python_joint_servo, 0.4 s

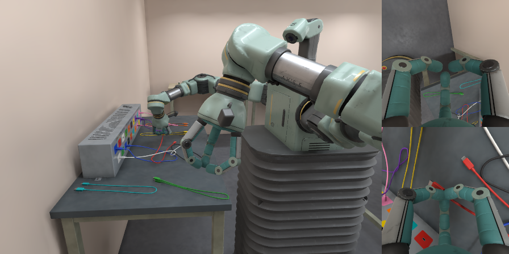R joints 98 39 -113 77 -144 121 94, 561 -423 61, -9 -53 -84, 13 83 -54, 0, tips 0 -7 132, 6 1 133, -7 2 132. L joints 132 73 -101 120 -129 125 21, 420 410 269, 35 13 -93, 87 32 38, 12, tips 0 14 132, 12 -7 132, -12 -7 133. Torso joints 277. Base. Camera 459 829 487, -4 -95 -30, -100 4 -2
right.servo_j([1.710, 0.689, -1.964, 1.340, -2.517, 2.107, 1.643])
right.gripper.move(0.000)
right.move_thumb(0.000, -0.007, 0.132)
right.move_index(0.006, 0.001, 0.133)
right.move_middle(-0.007, 0.002, 0.132)
left.servo_j([2.298, 1.281, -1.757, 2.089, -2.256, 2.176, 0.361])
left.gripper.move(0.012)
left.move_thumb(0.000, 0.014, 0.132)
left.move_index(0.012, -0.007, 0.132)
left.move_middle(-0.012, -0.007, 0.133)
torso.move(0.277)
base.move(0.000, 0.000, 0.000)

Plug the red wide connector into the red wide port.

right.servo_j([1.847, 0.732, -1.985, 1.577, -2.539, 2.072, 1.499])
right.gripper.move(0.019)
right.move_thumb(0.000, 0.010, 0.117)
right.move_index(-0.021, -0.011, 0.105)
right.move_middle(0.017, -0.010, 0.108)
left.servo_j([2.297, 1.280, -1.757, 2.088, -2.256, 2.175, 0.361])
left.gripper.move(0.013)
left.move_thumb(0.000, 0.014, 0.133)
left.move_index(0.012, -0.007, 0.133)
